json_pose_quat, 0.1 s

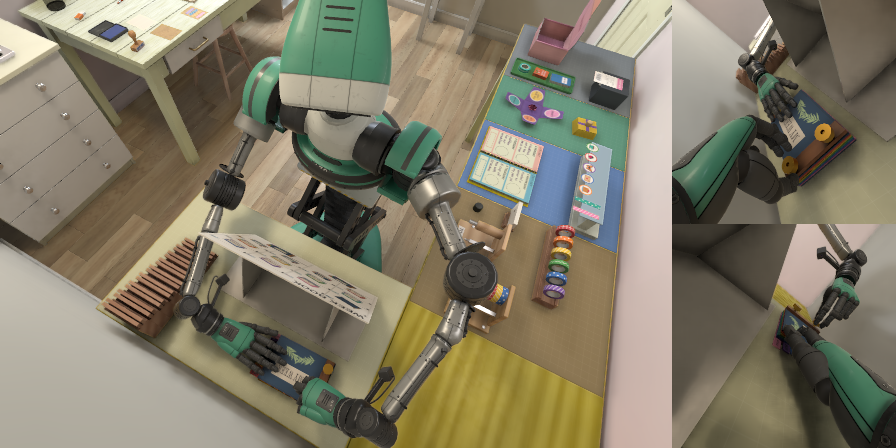R 568 86 771, -6 37 -93, -8 92 38, 31, tips 55 104 75, 27 144 95, 5 155 99, -18 147 95, -40 123 86. L 593 287 855, 15 -12 -98, 0 99 -12, 31, tips 15 -24 124, 24 -70 125, 6 -70 125, -10 -40 66, -21 -39 60. Base. Camera 620 309 1739, -44 -23 -87, -54 84 5
{"right": {"position": [0.568, 0.086, 0.771], "rotation": [0.019, 0.045, -0.980, -0.192], "gripper": 0.031, "thumb": [0.055, 0.104, 0.075], "index": [0.027, 0.144, 0.095], "middle": [0.005, 0.155, 0.099], "ring": [-0.018, 0.147, 0.095], "little": [-0.040, 0.123, 0.086]}, "left": {"position": [0.593, 0.287, 0.855], "rotation": [0.075, -0.005, 0.995, -0.061], "gripper": 0.031, "thumb": [0.015, -0.024, 0.124], "index": [0.024, -0.070, 0.125], "middle": [0.006, -0.070, 0.125], "ring": [-0.010, -0.040, 0.066], "little": [-0.021, -0.039, 0.060]}, "base": [0.000, 0.000, 0.000]}

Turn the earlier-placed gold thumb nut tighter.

{"right": {"position": [0.566, 0.081, 0.752], "rotation": [0.034, 0.043, -0.987, -0.151], "gripper": 0.015, "thumb": [0.055, 0.104, 0.074], "index": [0.027, 0.134, 0.106], "middle": [0.004, 0.141, 0.114], "ring": [-0.018, 0.136, 0.107], "little": [-0.039, 0.119, 0.089]}, "left": {"position": [0.594, 0.287, 0.853], "rotation": [0.073, -0.005, 0.995, -0.061], "gripper": 0.032, "thumb": [0.015, -0.023, 0.124], "ring": [-0.010, -0.040, 0.067]}}
